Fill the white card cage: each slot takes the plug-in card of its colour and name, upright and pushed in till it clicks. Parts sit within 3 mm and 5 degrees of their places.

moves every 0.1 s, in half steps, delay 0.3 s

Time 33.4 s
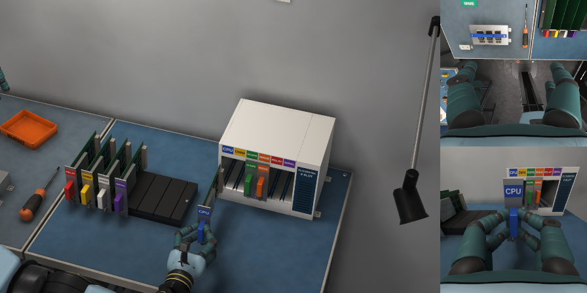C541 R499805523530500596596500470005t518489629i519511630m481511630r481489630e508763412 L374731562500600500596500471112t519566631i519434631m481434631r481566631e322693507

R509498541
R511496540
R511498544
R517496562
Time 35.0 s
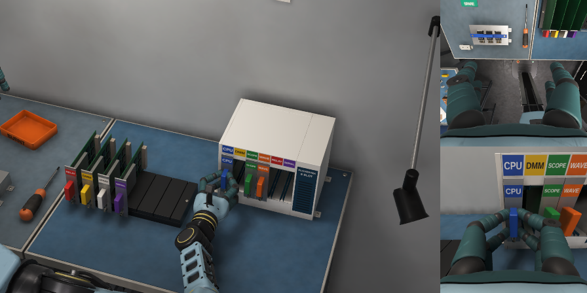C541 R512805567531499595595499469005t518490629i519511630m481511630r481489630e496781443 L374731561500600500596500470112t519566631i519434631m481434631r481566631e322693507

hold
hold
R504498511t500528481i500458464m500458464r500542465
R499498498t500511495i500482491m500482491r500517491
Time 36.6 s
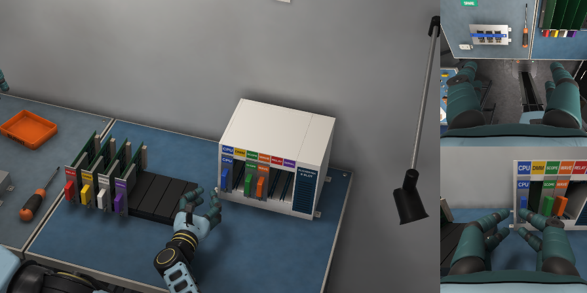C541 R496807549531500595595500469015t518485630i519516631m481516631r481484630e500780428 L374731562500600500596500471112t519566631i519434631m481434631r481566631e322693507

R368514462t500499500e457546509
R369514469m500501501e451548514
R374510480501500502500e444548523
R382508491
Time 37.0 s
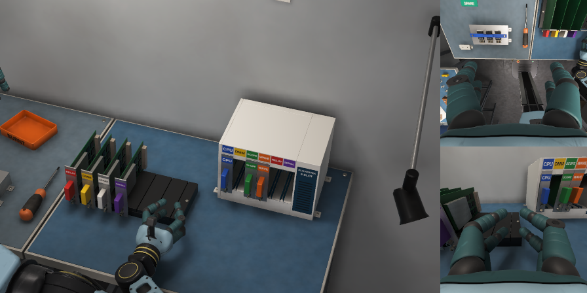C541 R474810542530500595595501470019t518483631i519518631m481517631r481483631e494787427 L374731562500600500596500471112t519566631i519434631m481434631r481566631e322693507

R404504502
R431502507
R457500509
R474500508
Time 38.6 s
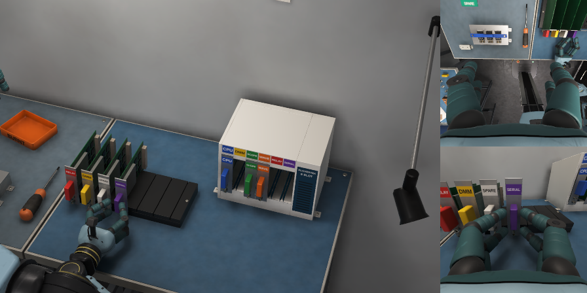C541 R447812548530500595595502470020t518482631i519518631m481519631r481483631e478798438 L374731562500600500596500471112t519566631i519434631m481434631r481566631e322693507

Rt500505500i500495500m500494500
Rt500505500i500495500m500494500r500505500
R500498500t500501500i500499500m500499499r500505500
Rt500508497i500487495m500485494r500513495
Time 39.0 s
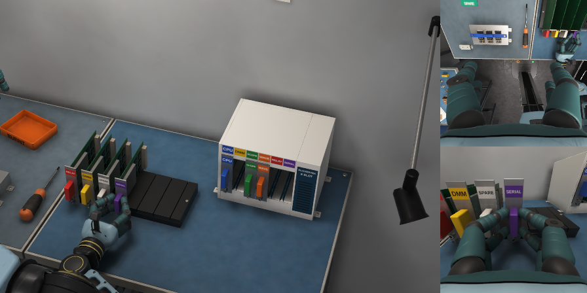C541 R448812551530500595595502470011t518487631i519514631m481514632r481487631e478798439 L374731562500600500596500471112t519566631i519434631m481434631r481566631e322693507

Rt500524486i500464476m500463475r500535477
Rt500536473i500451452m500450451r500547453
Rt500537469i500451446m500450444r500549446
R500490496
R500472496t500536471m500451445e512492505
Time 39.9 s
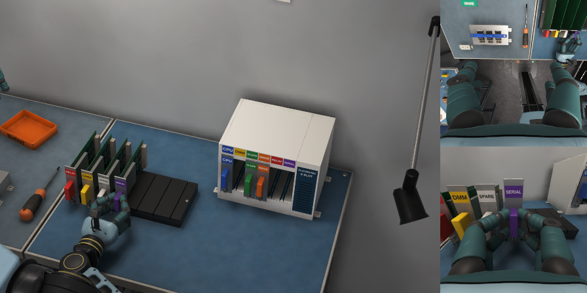C541 R448809551530500595595502470005t518490629i519511630m481511631r481490630e479797440 L374731562500600500596500471112t519566631i519434631m481434631r481566631e322693507

R557492435
R572496420
R584498413
R593498413e574426423
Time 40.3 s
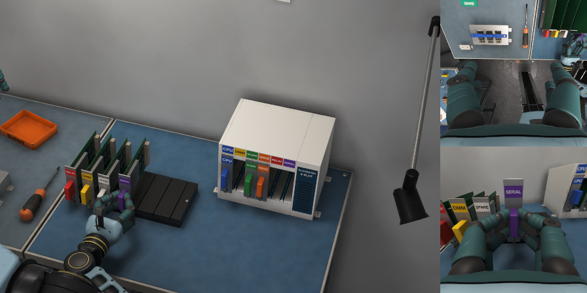C541 R454805544530501595595502470005t518490629i519511630m481511631r481490630e486794434 L374731562500600500596500471112t519566631i519434631m481434631r481566631e322693507

R601498419
R609498429501500497500
R614500437
R620500448
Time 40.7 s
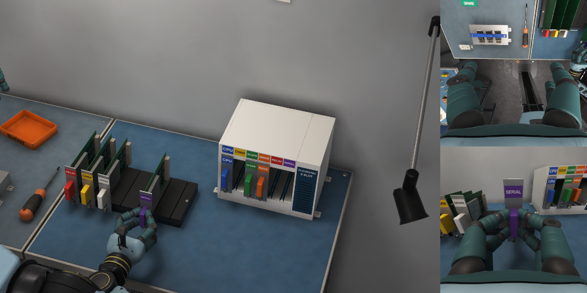C541 R471805528530501596595502470005t518490629i519511630m481511631r481490630e498782420 L374731562500600500596500471112t519566631i519434631m481434631r481566631e322693507

R623500453
R625498457501502497500
R623498458
R622498460
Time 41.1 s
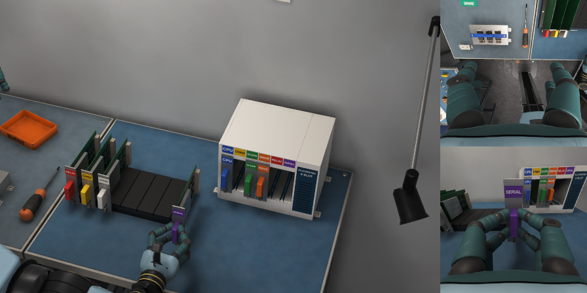C541 R489805520529500596596502471005t518490629i519511630m481511631r481490630e507765411 L374731562500600500596500471112t519566631i519434631m481434631r481566631e322693508

R622498460
R624498459
R614498462t500535472
R602498469
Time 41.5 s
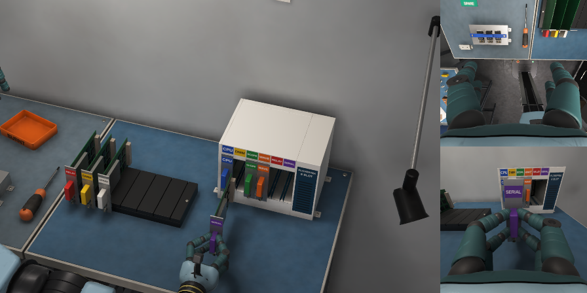C541 R514805513529500596596501471005t518490629i519511630m481511631r481490630e510752408 L374731562500600500596500471112t519566631i519434631m481434631r481566631e322693508

R581498484
R558496501
R536496514
R519498517
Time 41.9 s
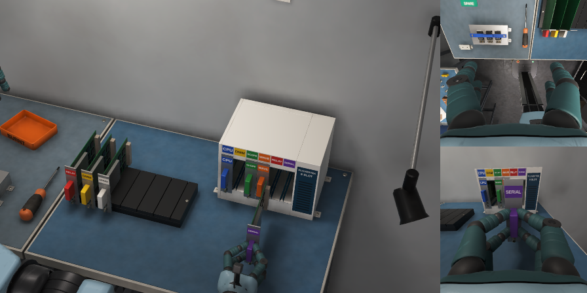C541 R530805508529500596596501471005t518490629i519511630m481511631r481490630e511745407 L374731562500600500596500471112t519566631i519434631m481434631r481566631e322693508

R509498511
R501498506
R499496503
hold
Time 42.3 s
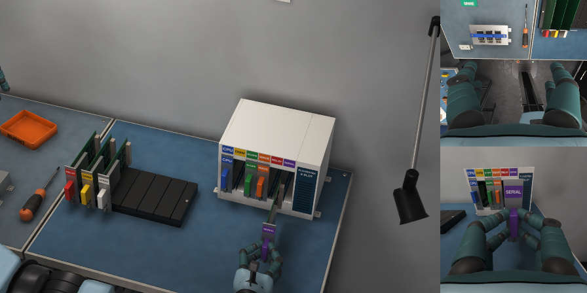C541 R535805511530500596596501470005t518490629i519511630m481511631r481490630e511748408 L374731562500600500596500471112t519566631i519434631m481434631r481566631e322693507

hold
hold
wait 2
R495496499
hold
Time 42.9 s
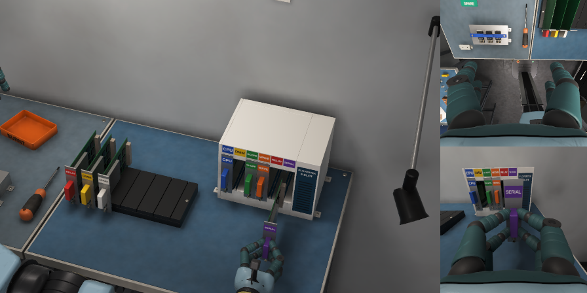C541 R535805511530500595595501470005t518490629i519511630m481511631r481490630e511748408 L374731562500600500596500471112t519566631i519434631m481434631r481566631e322693507

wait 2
R502498515501502497500
R506498531501504497500t500535473i500451445r500547446
R508496539
R508496539
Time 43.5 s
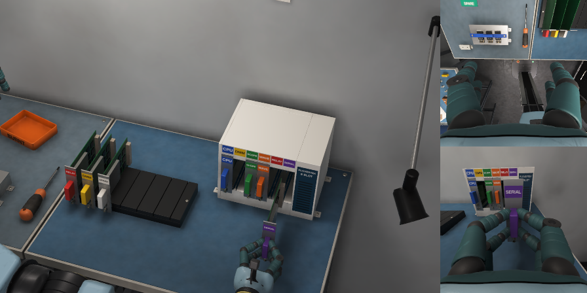C541 R535805512530500595595500470005t518490629i519511630m481511631r481490630e511748408 L374731562500600500596500471112t519566631i519434631m481434631r481566631e322693507

R508496539
R511498544
R517498562
R523498581
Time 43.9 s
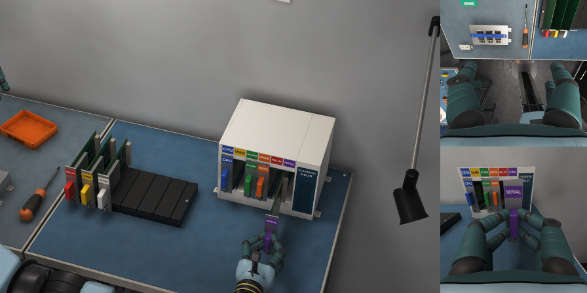C541 R537805518531500595595500469005t518490629i519511630m481511631r481490630e510754410 L374731562500600500596500471112t519566631i519434631m481434631r481566631e322693507

R529498599
R533498610e480564585
R532498613
R531498611
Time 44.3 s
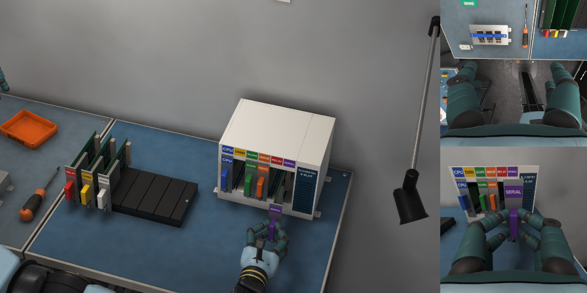C541 R540805530531499595595500469005t518490629i519511630m481511631r481490630e508765417 L374731562500600500596500471112t519566631i519434631m481434631r481566631e322693507

R527498595
R520498571
R513498550
R509498536499500498500
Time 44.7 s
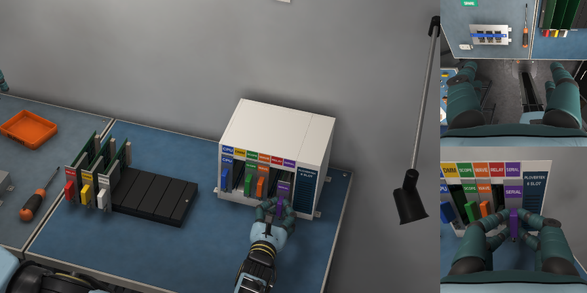C541 R546805549531499595595500469005t518490629i519511630m481511631r481490630e504772434 L374731562500600500596500471112t519566631i519434631m481434631r481566631e322693508

R506498527t500536471i500452447r500548448
R508500526
R508500526
hold
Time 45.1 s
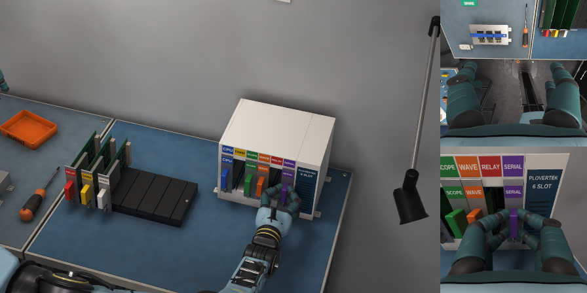C541 R548805555532499595595499468005t518490629i519511630m481511630r481490630e502773442 L373730560500600501596500470112t519566631i519434631m481434631r481566631e322693508

hold
hold
R502500512t500529480i500458464m500457463r500542464
R498500501t500511495i500482491m500482491r500517491
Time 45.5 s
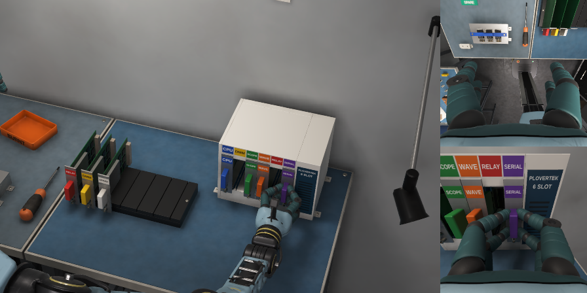C541 R548805555531500595595499469005t518490629i519511630m481511630r481489630e502773442 L373730560500600501596500470112t519566631i519434631m481434631r481566631e323693508

R497500499500500500500t500499500i500501500m500501500r500499500
R495500496t500497500i500503500m500503500r500497500
R488500479i500503500m500503500r500497500
R478500457t500498500
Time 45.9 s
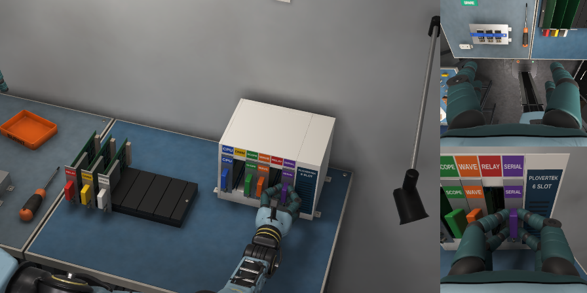C541 R548805555532500595595499468008t518488629i519512630m481512631r481488630e502773440 L374731561500600500596500471112t519566631i519434631m481434631r481566631e323693508

R461496435t500500499
R441494425t500501500m500499499e517486417
R419496438t500500501i500500499m500500499r500498500
R400502458t500498501i500501500m500502500
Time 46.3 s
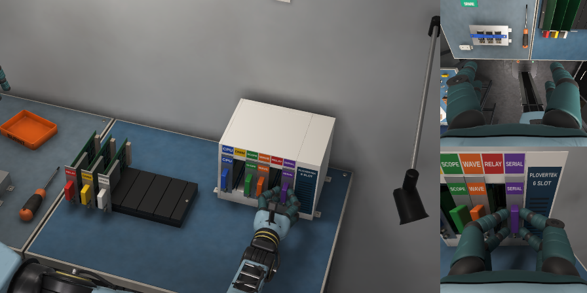C541 R546806550532500595595499468014t518486629i519516631m481516631r481486630e504773432 L374731562500600500596500471112t519566631i519434631m481434631r481566631e322693507

R384506478t500496502i500502501r500497501
R372506493501498502500i500502501
R366506498
R362506500e484528504
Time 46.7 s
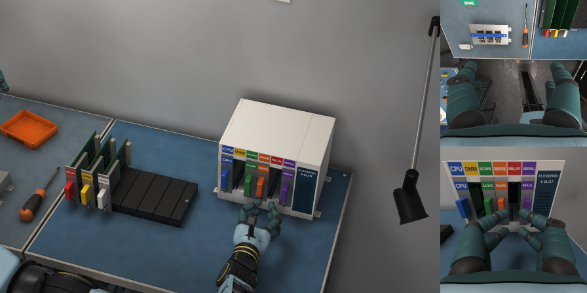C541 R530806541532500595595499468015t518485630i519516630m481516630r481484630e505772421 L374731562500600500596500471112t519566631i519434631m481434631r481566631e322693507

R362504500t500499500
R363506502501498502500
R363506502
R365506501
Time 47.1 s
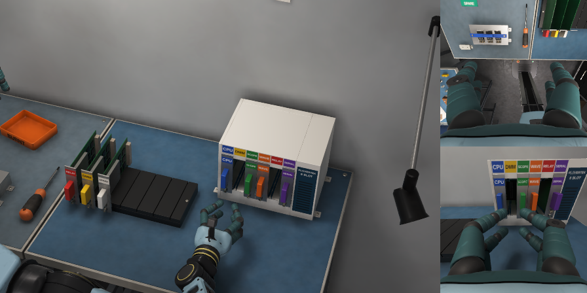C541 R505807542531500595595500469019t518482631i519517631m481517631r481482631e503776420 L374731562500600500596500471112t519566631i519434631m481434631r481566631e322693507

R365506501
R365506501501498502500e451554528
R365506501e446554531
R365506501e439554535
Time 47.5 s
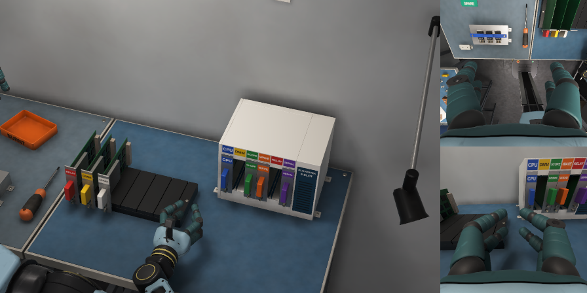C541 R484809542531500595595501469019t518482631i519517631m481517631r481482631e496785423 L374731562500600500596500471112t519566631i519434631m481434631r481566631e322693507

R365506501501498502500e432554534
R363506502e426550535
R364506504e421546538
R366506507501498502500e415542541
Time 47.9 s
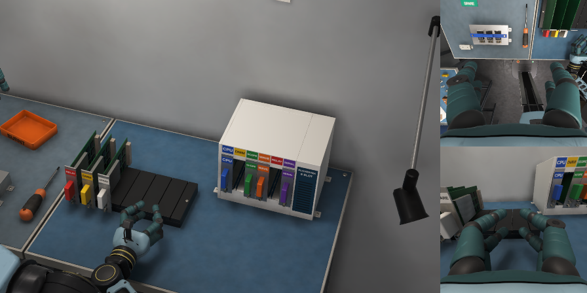C541 R461810542531500595595502469019t518482631i519517631m481517631r481482631e486794428 L374731562500600500596500471112t519566631i519434631m481434631r481566631e322693507

R373504512e414534542
R385502517e418526542
R409500517e432516539
R434500517
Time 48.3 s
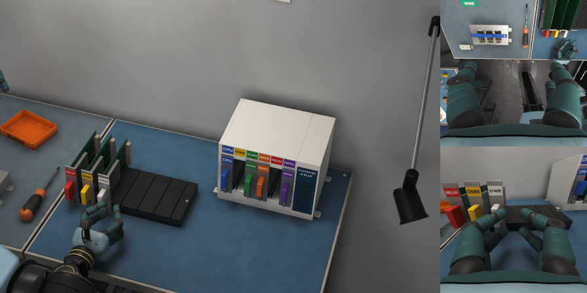C541 R438812544530500595595503470019t518482631i519517631m481517631r481482631e472802435 L374731562500600500596500471112t519566631i519434631m481434631r481566631e322693507

R460498514
R475498509
R489498504
hold
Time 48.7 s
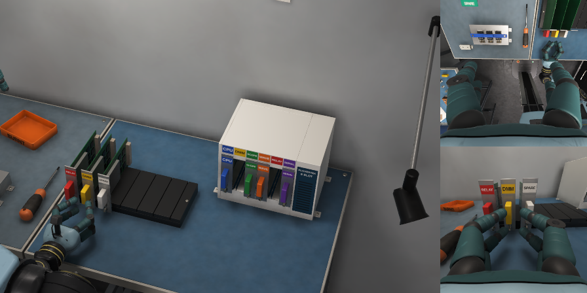C541 R425812547530500595595503470019t518482631i519517631m481517631r481482631e462804441 L374731562500600500596500471112t519566631i519434631m481434631r481566631e322693507

R500500500
hold
hold
hold
R501498497
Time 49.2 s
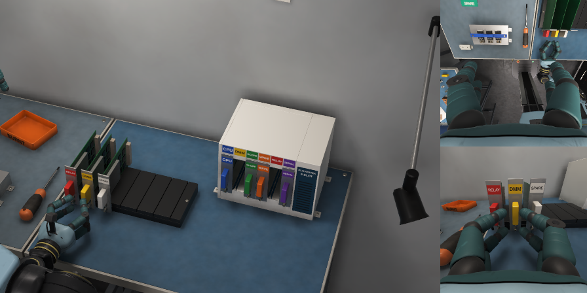C541 R423812548530500595595503470019t518482631i519517631m481517631r481482631e460804442 L374731562500600500596500471112t519566631i519434631m481434631r481566631e322693507

hold
R504500507
R511502524
R516502537
R518500540
R514498533
R508498523500500500500
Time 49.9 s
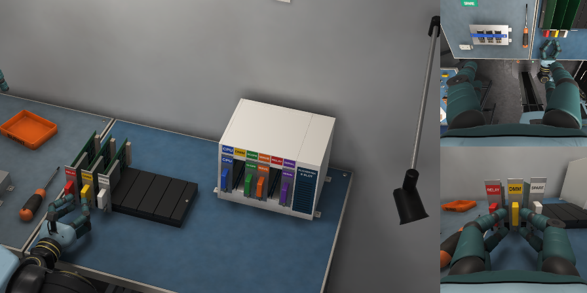C541 R424812551530500596595503470019t518482631i519517631m481517631r481482631e460804443 L374731562500600500596500471112t519566631i519434631m481434631r481566631e322693507

R505498513t500505500i500495500m500496500r500505500
hold
Rt500505500i500495500r500505500
Rt500505500i500495500m500496500r500505500
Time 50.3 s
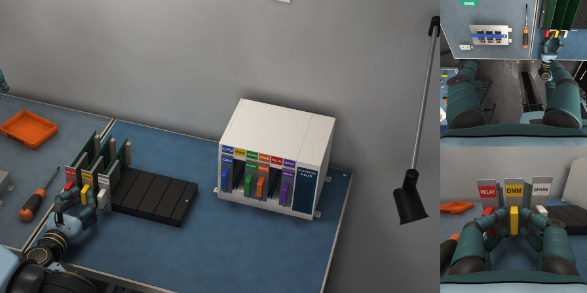C541 R426812557530500595595503470019t518482631i519517631m481517631r481482631e459803446 L374731562500600500596500471112t519566631i519434631m481434631r481566631e322693507

Rt501500500i500499500m500501500r500505500
Rt500508497i500488495m500489496r500512495
Rt500524486i500464476m500466478r500534477
Rt500536474i500451454m500452456r500547454
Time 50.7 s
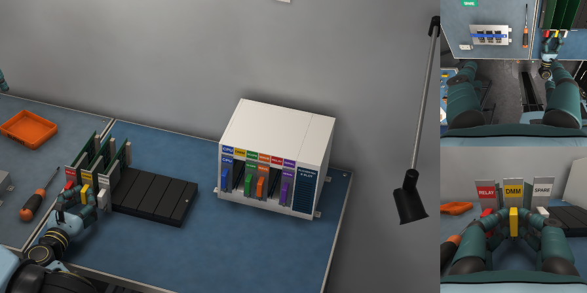C541 R426812557530500595595503470011t519487632i519514632m481515631r481488632e459803447 L374731562500600500596500471112t519566631i519434631m481434631r481566631e322693507

Rt500538469i500450445m500451447r500548446
Rm500451448
R503500498t500536471
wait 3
R502480492
R501456486e512498498
R498420476e516498496
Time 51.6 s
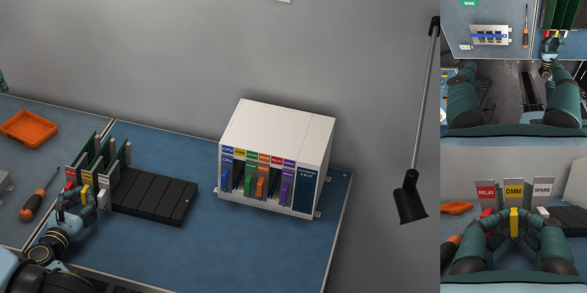C541 R427812557530500595595503470005t519490630i519511630m481512630r481490630e459803447 L373731562500600500596500471112t519566631i519434631m481434631r481566631e322693507

R496396468e516496496
R496380461e514498497
R501376458e515496498
R514386453
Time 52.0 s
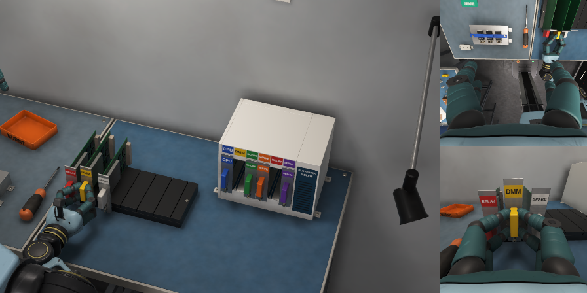C541 R426804555530501595595503470005t519490630i519511630m481512630r481490630e462803445 L374731562500600500596500471112t519566631i519434631m481434631r481566631e322693507

R529402446
R550432439
R570458433503502498500
R591484430
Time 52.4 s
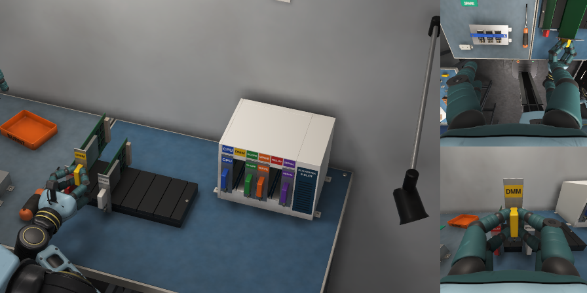C541 R427784548529501596596503471005t519490630i519511630m481512630r481490630e465802444 L374731562500600500596500471112t519566631i519434631m481434631r481566631e322693507

R606504428e601460410
R616522434
R619534439501500497500
R620544448
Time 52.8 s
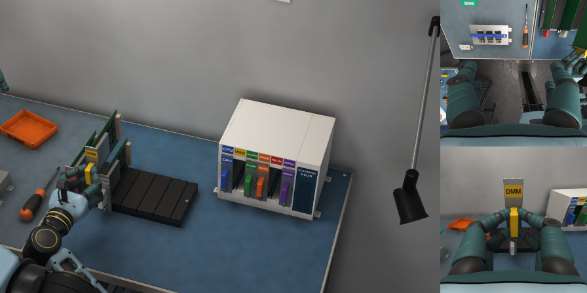C541 R440778537529501596596502470005t519490630i519511630m481512630r481490630e478799432 L374731562500600500596500471112t519566631i519434631m481434631r481566631e322693507

R619550455
R620554460501502497500
R621558461
R621560461
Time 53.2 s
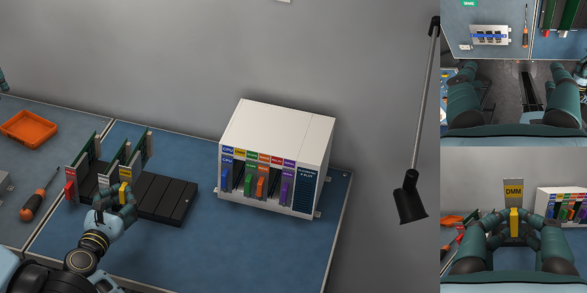C541 R460784527529501596596501471005t519490629i519511630m481512630r481490630e496785415 L374731562500600500596500471112t519566631i519434631m481434631r481566631e322693508

R618558461
R616558462
R611554464
R596544475
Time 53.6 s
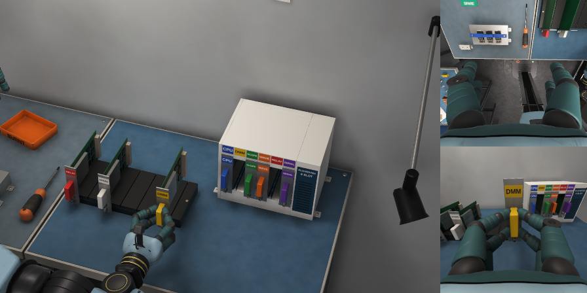C541 R481794520529500596596501471005t519490629i519511630m481512630r481490630e505768406 L374731562500600500596500471112t519566631i519434631m481434631r481566631e322693508

R578534488t500535472i500451445
R555522508
R536512523
R520504528
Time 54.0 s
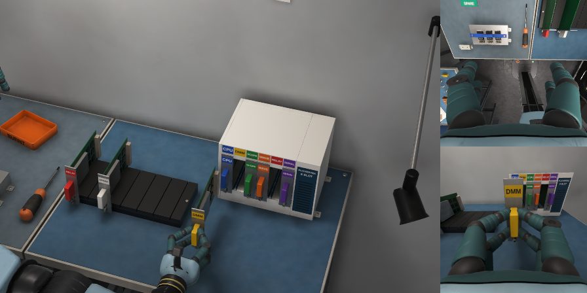C541 R500803515529500596596501471005t519490629i519511630m481512630r481490630e508759405 L374731562500600500596500471112t519566631i519434631m481434631r481566631e322693507

R510500522
R504498511e499510510
R500496504
hold
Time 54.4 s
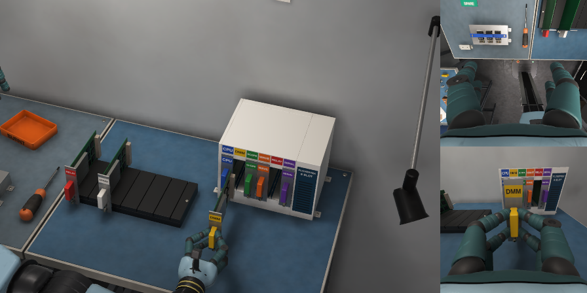C541 R505805519530500596596500470005t519490629i519511630m481512630r481490630e507762406 L374731562500600500596500471112t519566631i519434631m481434631r481566631e322693507

hold
R497498499
hold
hold
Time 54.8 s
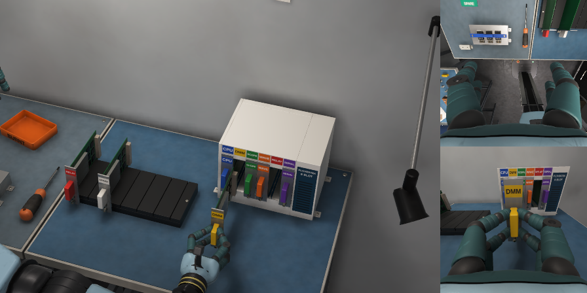C541 R506805520530500595595501470005t519490629i519511630m481512630r481490630e507762407 L374731562500600500596500471112t519566631i519434631m481434631r481566631e322693507

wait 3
R497496499
R496496500
hold
hold
Rt500535473i500451444
hold
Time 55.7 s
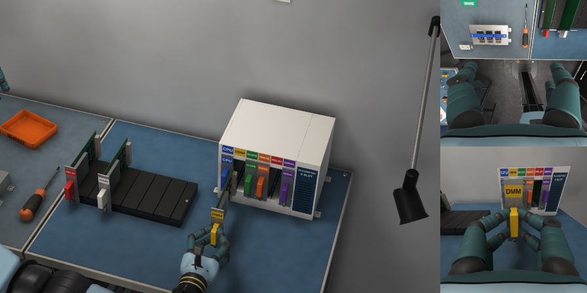C541 R506805521530500595595500470005t519490629i519511630m481512630r481490630e507763407 L374731562500600500596500471112t519566631i519434631m481434631r481566631e322693507

hold
R502498512503500498500
R506500527
R508500534
R508498534503502501500
R508498534
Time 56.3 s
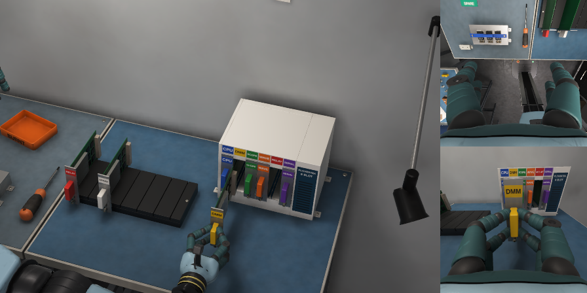C541 R506805522530499595595500470005t519490630i519511630m481512630r481490630e506765407 L374731562500600500596500471112t519566631i519434631m481434631r481566631e322693507

R509496536
R512496549
R518496564
R524496583
